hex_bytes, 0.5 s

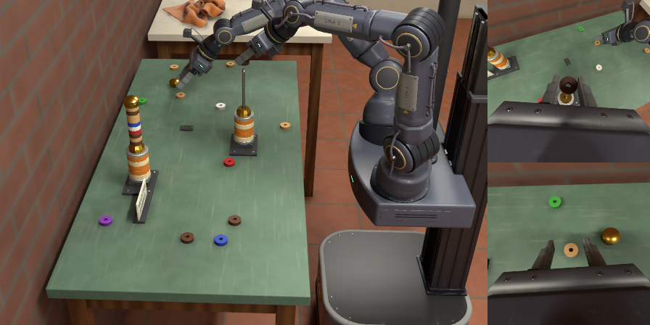R -211 938 1879, -66 75 -3, -5 0 100, 51. L -2 717 1575, -62 69 36, 50 0 87, 31. Base. Camera 1760, 0 56 83, 100 0 0

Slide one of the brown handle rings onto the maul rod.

81480D80E80080080089D7F180780E7EF7F6818FFF800800800
